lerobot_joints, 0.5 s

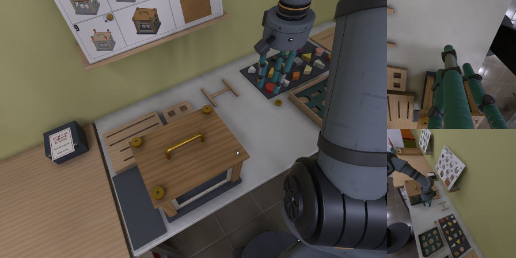R joints -38 70 29 93 -19 68 -17, 507 -104 225, -1 1 -100, -55 -83 0, 39. Torso joints 857. Base. Camera 192 273 670, 53 -19 -82, -46 -89 -9
{"j1.pos": -38.3, "j2.pos": 70.2, "j3.pos": 29.4, "j4.pos": 93.4, "j5.pos": -18.6, "j6.pos": 68.4, "j7.pos": -17.4, "grip.pos": 31, "t1.pos": 856.6, "forward.pos": 0.0, "left.pos": 0.0, "turn_left.pos": 0.0}

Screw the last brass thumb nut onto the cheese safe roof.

{"j1.pos": -24.2, "j2.pos": 63.0, "j3.pos": 42.8, "j4.pos": 80.8, "j5.pos": -18.2, "j6.pos": 66.6, "j7.pos": -40.9, "grip.pos": 31, "t1.pos": 855.4, "forward.pos": 0.0, "left.pos": 0.0, "turn_left.pos": 0.0}
